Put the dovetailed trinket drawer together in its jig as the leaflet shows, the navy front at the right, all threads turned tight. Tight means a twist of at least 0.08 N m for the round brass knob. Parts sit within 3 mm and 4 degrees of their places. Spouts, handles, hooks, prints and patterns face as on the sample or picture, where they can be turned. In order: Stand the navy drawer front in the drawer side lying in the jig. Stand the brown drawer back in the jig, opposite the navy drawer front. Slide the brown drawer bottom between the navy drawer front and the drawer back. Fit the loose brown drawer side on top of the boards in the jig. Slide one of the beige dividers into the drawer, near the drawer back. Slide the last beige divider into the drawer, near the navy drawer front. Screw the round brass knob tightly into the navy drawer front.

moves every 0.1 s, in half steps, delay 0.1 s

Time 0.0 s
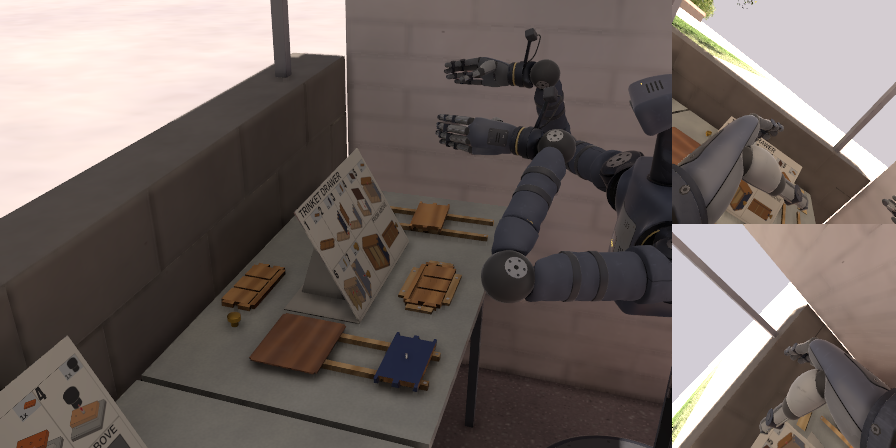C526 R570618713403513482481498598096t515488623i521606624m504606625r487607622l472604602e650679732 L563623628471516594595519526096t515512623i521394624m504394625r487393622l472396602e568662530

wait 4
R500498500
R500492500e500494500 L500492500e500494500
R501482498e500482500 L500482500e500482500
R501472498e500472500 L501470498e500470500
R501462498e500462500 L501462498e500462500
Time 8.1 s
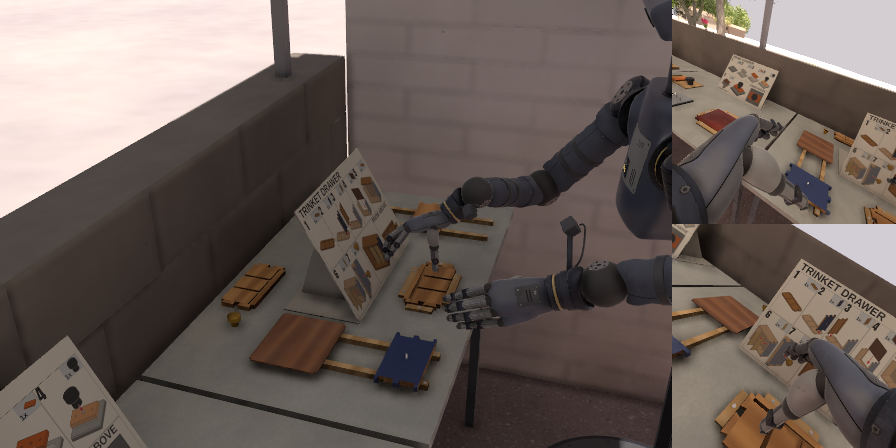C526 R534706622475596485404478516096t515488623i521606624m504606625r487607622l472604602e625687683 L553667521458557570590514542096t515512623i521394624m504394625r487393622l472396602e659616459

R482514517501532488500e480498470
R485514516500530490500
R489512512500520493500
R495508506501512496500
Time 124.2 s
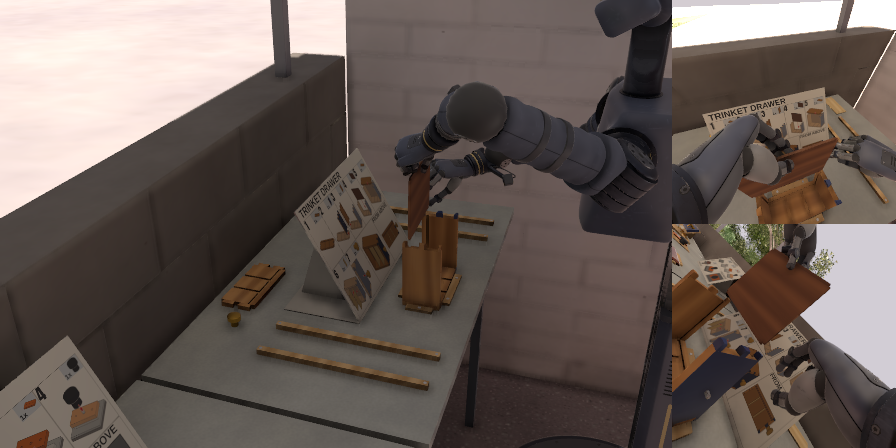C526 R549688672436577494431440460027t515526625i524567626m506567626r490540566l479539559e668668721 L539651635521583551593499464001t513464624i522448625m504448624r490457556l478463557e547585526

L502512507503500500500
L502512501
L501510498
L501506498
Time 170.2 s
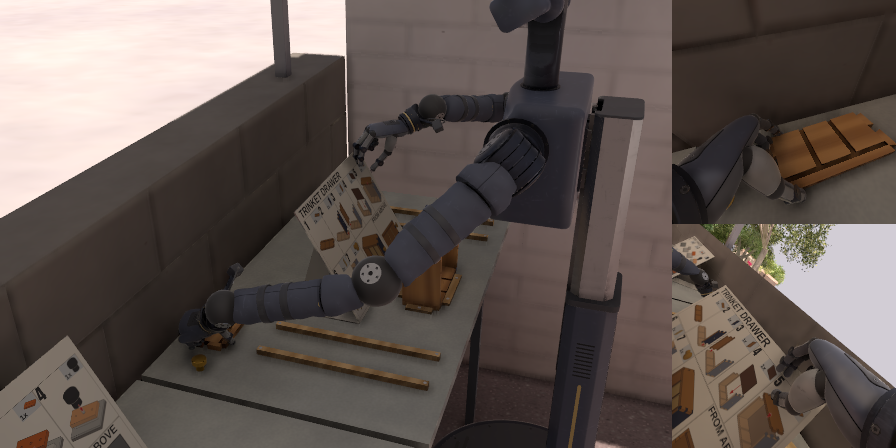C526 R511668686454588485416452475026t515526624i524567626m507567626r491540566l479539559e616653747 L418729583515587547595500470060t515505624i515405625m506455563r490457556l478458551e509668539

Lt501486501i500512501
Lt500494501i500505501
Lt500501500i500499500
L499498502t499502500i500498500
L500486500t500503500i500497500
L500470500t500503500i500496500
L501452498t500506499i500492499m500501504r500500503l500501501
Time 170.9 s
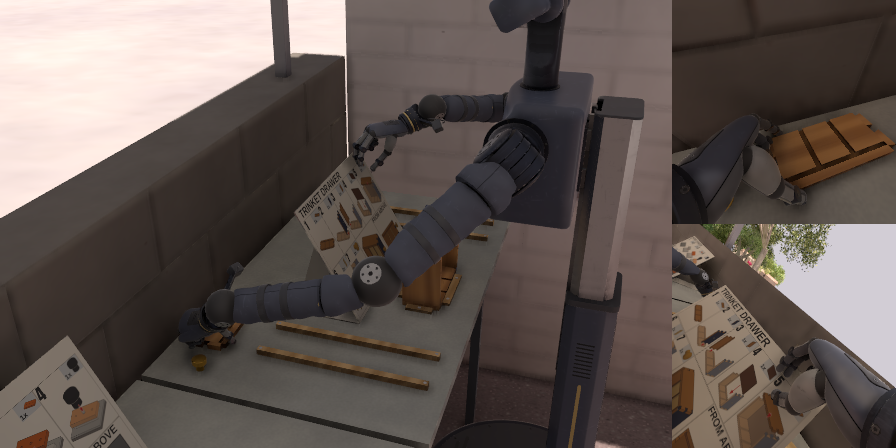C526 R511668686454588485416452475026t515526624i524567626m507567626r491540566l479539559e616653747 L418727583514587548595501470065t515508624i515401625m506455563r490457556l478458551e510668537

L501442498t500504499m500500506r500501504l501503503
L500462500m500500506r500502507l501502505
L500486500m500500506l500501503
Lm500501505r500500504l500500502
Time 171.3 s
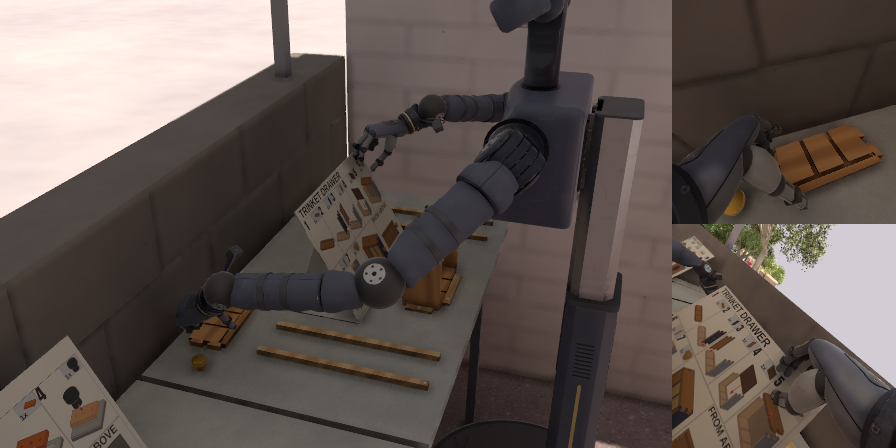C526 R511668686454588485416452475026t515526624i524567626m507567626r491540566l479539559e616653747 L418718583514587547595501470072t515512623i515396624m506455568r490459560l479461554e510666533

Lm500501504r500500502l500500502
Lr500500502
L500500500i501498499m500500505r500501502l501500502
Li503498500m499498521r500503512l501502506
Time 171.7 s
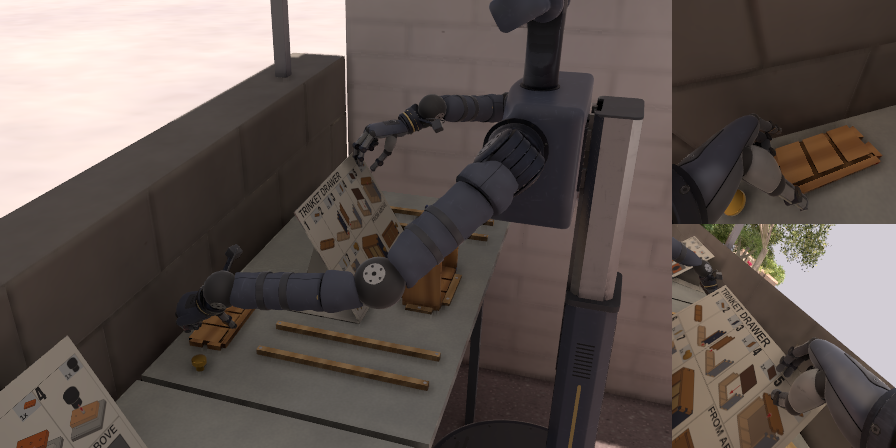C526 R511668686454588485416452475026t515526624i524567626m507567626r491540566l479539559e616653747 L418717583514587548595501470071t515513623i515396624m506457574r490459565l478461557e510666533

Li505498500m498478542r498489541l501500528
Lm498445545r497455555l497476547
Li503499500m499446529r496434542l492441540
Lm500462510r499449517l492437517
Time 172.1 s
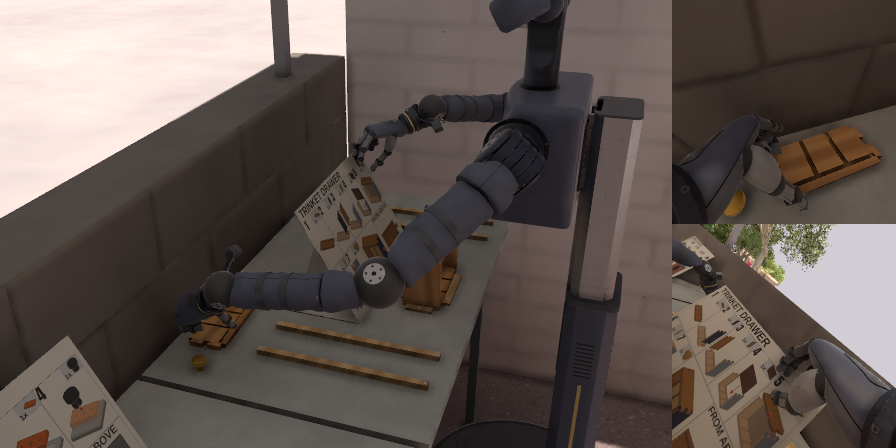C526 R511668686454588485416452475026t515526624i524567626m507567626r491540566l479539559e616653747 L418718583514587548595501470089t515513623i520394624m504423623r488437616l478453598e510666533

Lm500482500r501472500l496461499
Lr501489498l500486495
L500500503497500500500l500494497
L506502519484500505500m500498500
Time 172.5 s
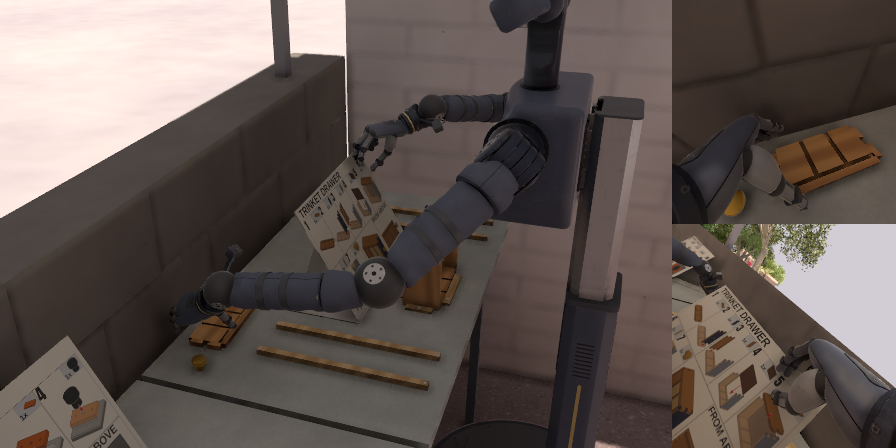C526 R511668686454588485416452475026t515526624i524567626m507567626r491540566l479539559e616653747 L418718583514587547595501470096t515512623i521394624m504395625r488395622l472400604e510666533

L511504536473502510500
L516506542467504510500
L516506545464504511500
L516508545466502512500
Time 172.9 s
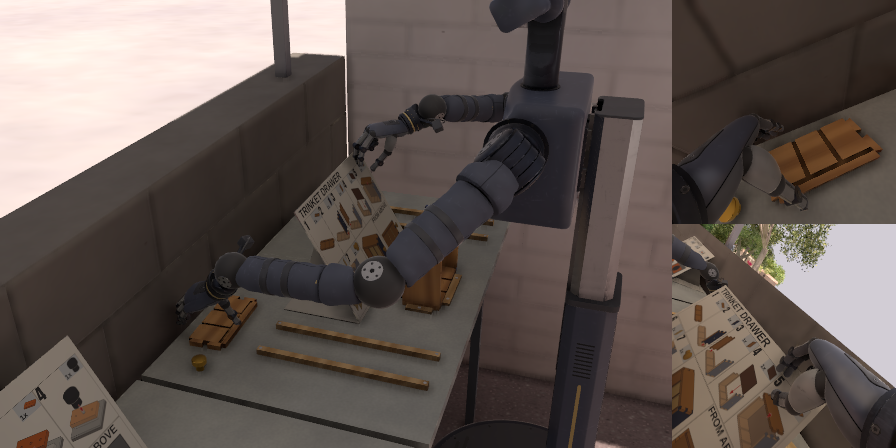C526 R511668686454588485416452475026t515526624i524567626m507567626r491540566l479539559e616653747 L421719590509596528595501468096t515513623i521394624m504393625r488393621l472396602e510665532

L513508542469502512500e487494518
L508504529477502508500
L504500515488502503500
L502500507494500501500
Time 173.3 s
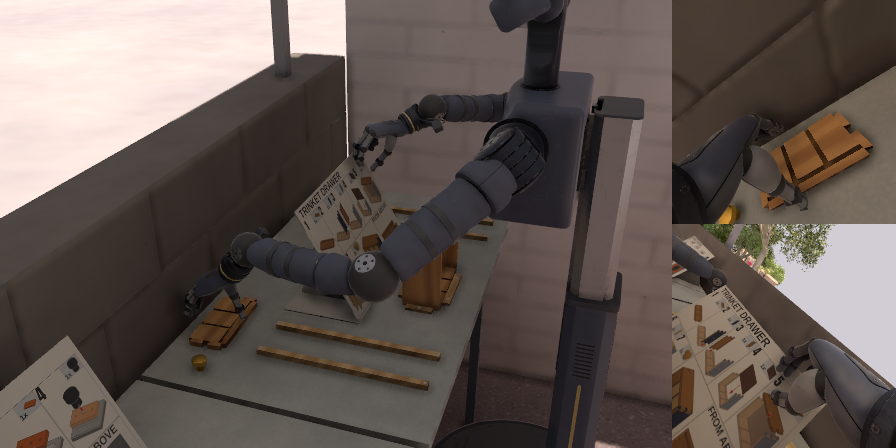C526 R511668686454588485416452475026t515526624i524567626m507567626r491540566l479539559e617653747 L423720597502600508594501466096t515513623i521394624m504393625r488393621l472396602e508664535

hold
hold
hold
L501518498
L501534498
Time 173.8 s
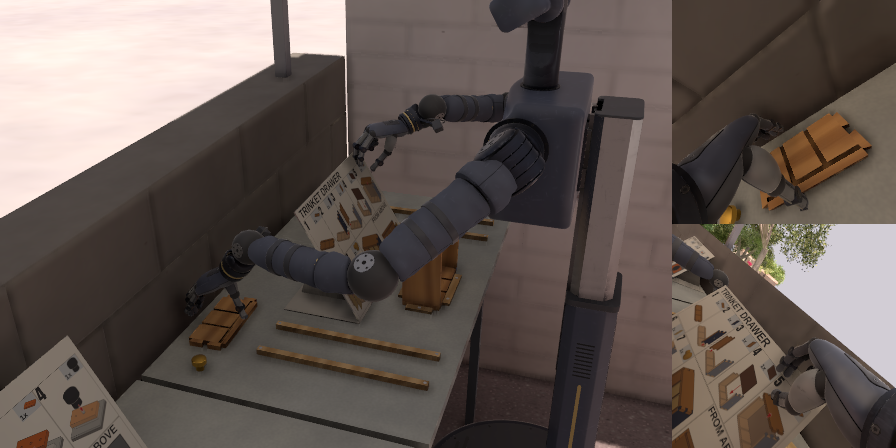C526 R511668686454588485416452475026t515526624i524567626m507567626r491540566l479539559e617653747 L423720597502600506594500466096t515513623i521394624m504393625r488393621l472396602e508664536

L501534498
L500524500
L500520500
L502516501
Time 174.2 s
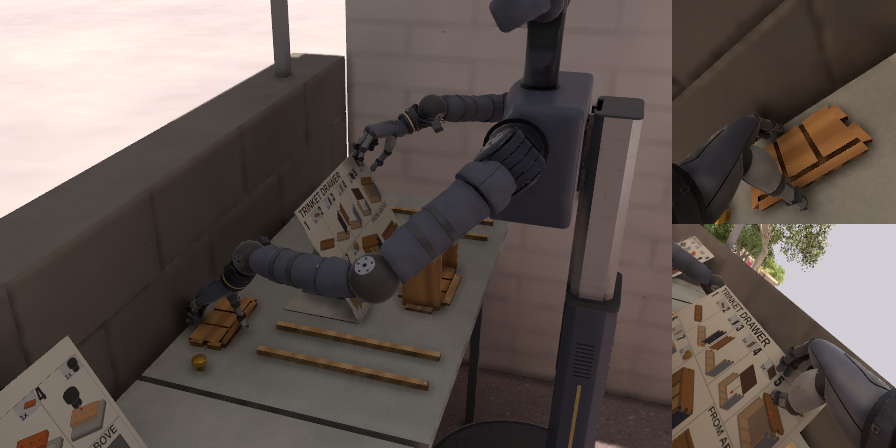C526 R511668686454588485416452475026t515526624i524567626m507567626r491540566l479539559e617653747 L423727597502600506594500466096t515513623i521394624m504393625r488393621l472396602e508666538

L502508501
hold
L500506500
hold
Lt500496501i500504501m500505500r500505500l500503502
